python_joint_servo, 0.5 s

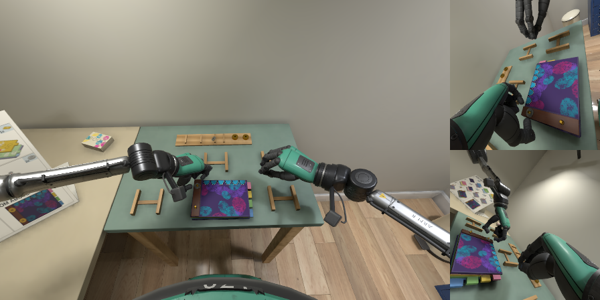R joints -5 56 -22 116 -57 24 98, 400 -113 110, 34 54 -77, 40 66 64, 0, tips 15 41 124, 22 51 125, 4 50 125, -13 51 122, -27 53 109. L joints 58 56 -87 117 45 -42 24, 397 88 43, 0 1 -100, -67 74 1, 19, tips 17 -23 106, 17 -71 108, 7 -44 74, -10 -40 65, -21 -39 59. Torso joints 334. Base. Head 0 48. Camera 98 0 566, 64 0 -77, 0 -100 0
right.servo_j([-0.089, 0.979, -0.389, 2.023, -0.992, 0.425, 1.703])
right.gripper.move(0.000)
right.move_thumb(0.015, 0.041, 0.124)
right.move_index(0.022, 0.051, 0.125)
right.move_middle(0.004, 0.050, 0.125)
right.move_ring(-0.013, 0.051, 0.122)
right.move_little(-0.027, 0.053, 0.109)
left.servo_j([1.005, 0.977, -1.517, 2.043, 0.793, -0.728, 0.426])
left.gripper.move(0.019)
left.move_thumb(0.017, -0.023, 0.106)
left.move_index(0.017, -0.071, 0.108)
left.move_middle(0.007, -0.044, 0.074)
left.move_ring(-0.010, -0.040, 0.065)
left.move_little(-0.021, -0.039, 0.059)
torso.move(0.334)
base.move(0.000, 0.000, 0.000)
head.move(-0.002, 0.834)

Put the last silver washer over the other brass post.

right.move_thumb(0.016, 0.045, 0.123)
right.move_index(0.021, 0.047, 0.124)
right.move_middle(0.004, 0.049, 0.125)
left.servo_j([1.027, 0.828, -1.421, 1.933, 0.708, -0.906, 0.681])
left.move_thumb(0.017, -0.023, 0.107)
left.move_index(0.017, -0.070, 0.108)
left.move_middle(0.007, -0.044, 0.073)
left.move_ring(-0.010, -0.040, 0.066)
left.move_little(-0.021, -0.039, 0.060)
head.move(-0.005, 0.833)
